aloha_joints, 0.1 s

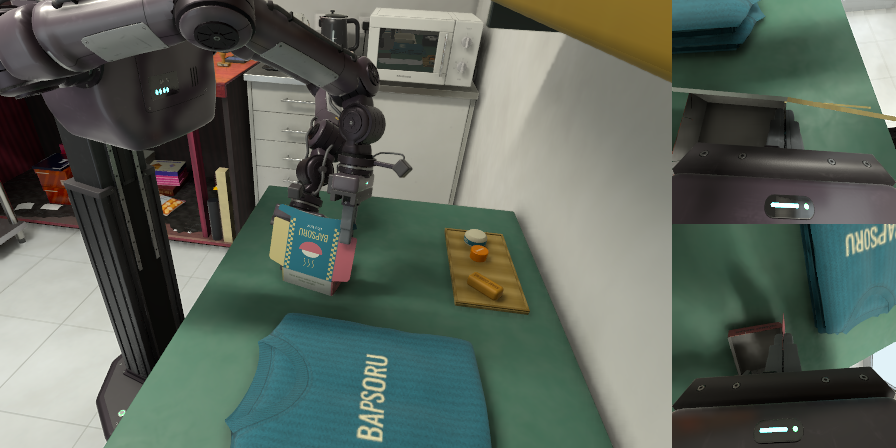R joints 108 -14 -125 72 -77 24 167, 490 7 127, 5 -32 -94, 4 -94 33, 0. L joints 49 47 -83 112 -42 -10 48, 368 -6 24, 3 -64 -77, -100 -4 -1, 1. Torso joints 740. Base. Camera 724 -603 568, -33 78 -53, 91 41 4
[0.861, 0.812, -1.441, 1.948, -0.738, -0.175, 0.830, 0.01, 1.888, -0.247, -2.189, 1.257, -1.339, 0.411, 2.920, 0.00, 0.740, 0.000, 0.000, 0.000]

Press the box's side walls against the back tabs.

[0.862, 0.812, -1.441, 1.948, -0.738, -0.175, 0.830, 0.00, 1.887, -0.246, -2.189, 1.259, -1.338, 0.409, 2.922, 0.00, 0.739, 0.000, 0.000, 0.000]
